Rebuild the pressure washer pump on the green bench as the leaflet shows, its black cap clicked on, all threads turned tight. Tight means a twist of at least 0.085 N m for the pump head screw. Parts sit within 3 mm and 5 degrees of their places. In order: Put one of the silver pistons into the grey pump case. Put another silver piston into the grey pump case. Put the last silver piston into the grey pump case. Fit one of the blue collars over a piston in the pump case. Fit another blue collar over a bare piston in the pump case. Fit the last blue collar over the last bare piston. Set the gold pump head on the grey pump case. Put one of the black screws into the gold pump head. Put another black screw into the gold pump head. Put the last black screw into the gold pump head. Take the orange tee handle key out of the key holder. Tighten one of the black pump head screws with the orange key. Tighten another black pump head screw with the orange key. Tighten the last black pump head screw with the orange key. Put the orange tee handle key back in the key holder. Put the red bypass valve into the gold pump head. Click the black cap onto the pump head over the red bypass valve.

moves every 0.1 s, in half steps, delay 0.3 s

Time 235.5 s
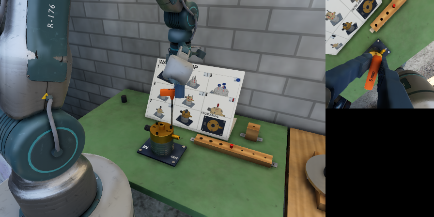C531 R508584413500600500502500400018e459461355

R494502498
R492506499
R494508500
R496506498
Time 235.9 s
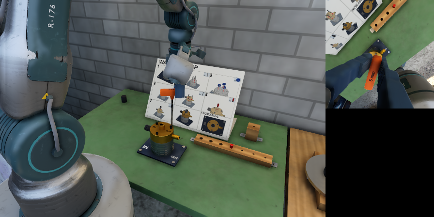C531 R508584413500600500503500400018e459461355

R499504497
R497504497500506500500
R496502494500522500500
R492500488500540500500
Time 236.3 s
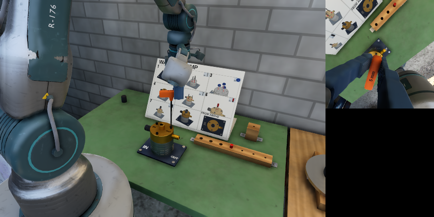C531 R507585414500600500503500400018e460461356

R486500481500574500500
R479500478500604500500
R473500482499620502500
R469500487500622504500
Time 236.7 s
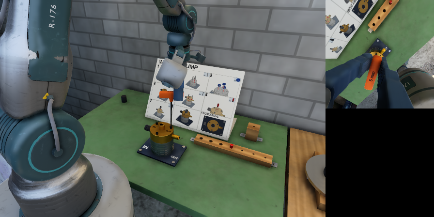C531 R507586413500600500489500401018e459461355

R468500493500624504500
R468500499502624505500
R468500508502624505500
R470500514503624503500
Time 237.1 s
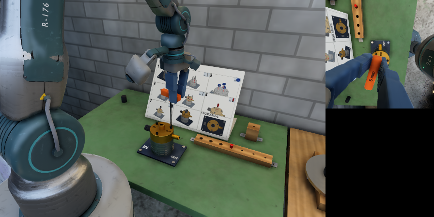C531 R503586409502600500422501437018e456460353

R474500520503624503500
R480500522506622502500
R487500527506622502500
R492500529506624502500
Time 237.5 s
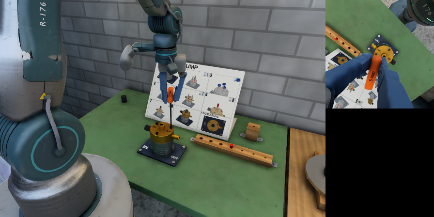C531 R497586410501600498402502519018e454459353

R500500530506624500500
R505500528504624500500
R513500527505624498500
R518500525505624498500
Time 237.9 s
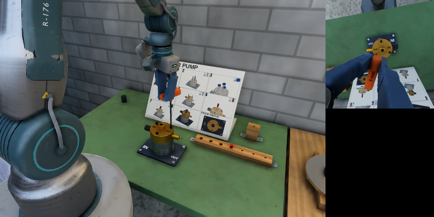C531 R494586415500600498450502587018e454460355

R523500518503624497500
R527500513503624497500
R530500506503624497500
R530500500502624496500
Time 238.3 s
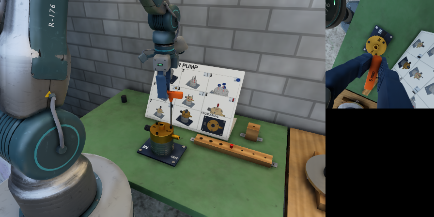C531 R496586421499600499534502594018e457461359

R529500493502624496500
R526500489499620497500
R521500487499600497500
R513498490498574499500
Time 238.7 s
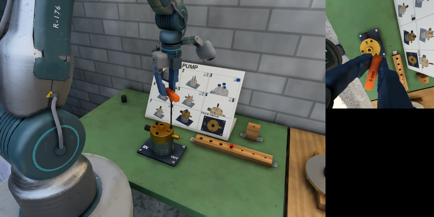C531 R501586423499600500594501535018e459463361

R505492493498538499500
R499484497498510499500
R496482500498486499500
R492486503501466498500
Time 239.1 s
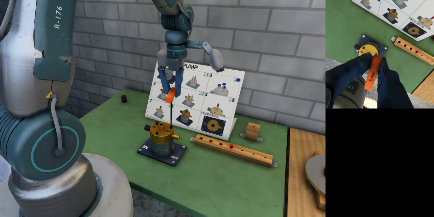C531 R505586421499600500594501466018e461463360

R484494508500432500500
R476496510500402500500
R473498508500386500500
R471498501502384501500
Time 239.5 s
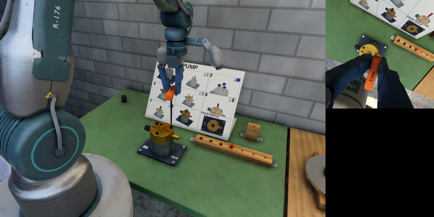C531 R505584421500600500596500471018e460462359

R470498494502382501500
R472496488501382498500
R475498483500382500500
R478498480500382500500
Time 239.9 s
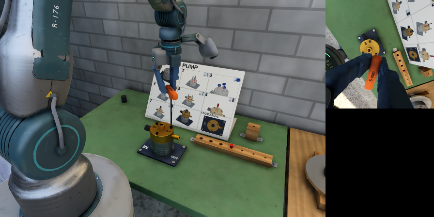C531 R500584423500600499590500543018e458462359

R484498476500382500500
R487496473500382500500
R493498471499384502500
R499498471499384502500
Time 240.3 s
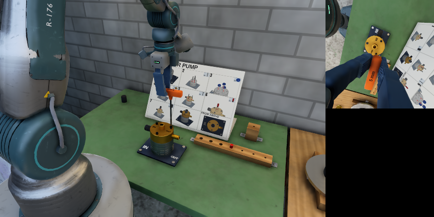C531 R495584420500600500530500595018e455460357

R505498472498382499500
R510498472498380499500
R515498474498382499500
R520498478498382499500
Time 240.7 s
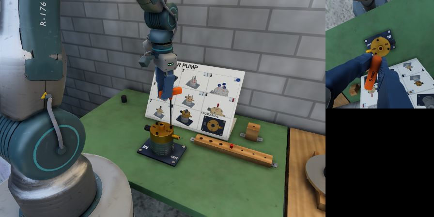C531 R494584415500600501451499587018e453459353

R524498484500382500500
R524498489500382500500
R526498496498382499500
R528496501499382497500
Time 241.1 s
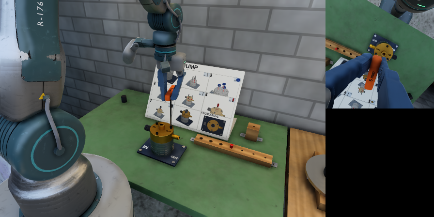C531 R497584410500600500403500523018e454459351

R527498509499382497500
R523498512501382498500
R519498517498380499500
R516496520499386497500
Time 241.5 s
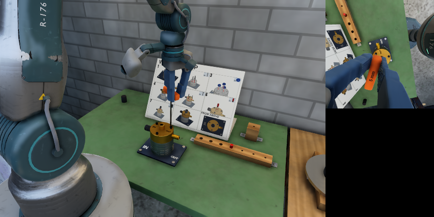C531 R503584409499600500417499444018e456459352

R509498519501406498500
R503498514501432498500
R500498506500462500500
hold
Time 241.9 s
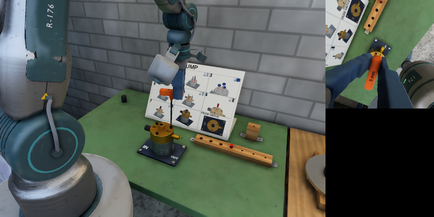C531 R507584413500600499484499401018e459461355

R499496497502498501500
R499496497
R499496497500498500500
R498498499
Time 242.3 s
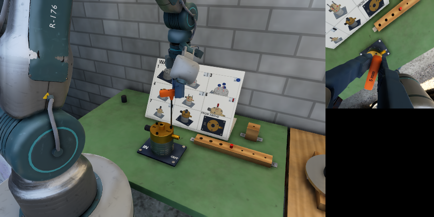C531 R508584415500600499517499401018e460461356

hold
R496500498
R496502498
R496504498
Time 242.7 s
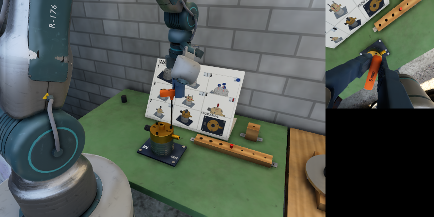C531 R508584415500600500518500402018e460461356

R498504499
R499504497
R499504497500504500500
R496504494500514500500
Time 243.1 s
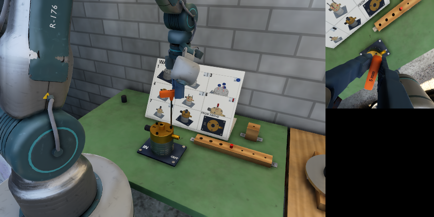C531 R508585415500600500518500402018e460462357

R495502491500530500500
R492500484500556500500
R485500479500586500500
R480500476500608500500
